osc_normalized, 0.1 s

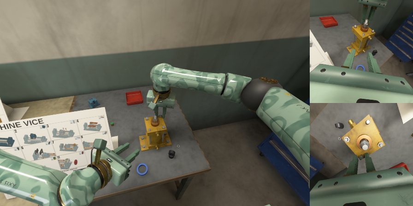R 511 -130 166, 0 1 -100, 39 92 1, 21. L 366 15 174, 62 -62 -49, -70 -71 0, 36. Base. Head -13 44. Camera 127 -18 620, 71 -16 -69, -22 -98 0

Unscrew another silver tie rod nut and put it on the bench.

[-0.001, 0.000, -0.003, -0.002, -0.001, -0.069, 0.87, 0.000, 0.000, 0.000, 0.000, 0.000, 0.000, 0.34, 0.000, 0.000, 0.000, 0.000, 0.000]
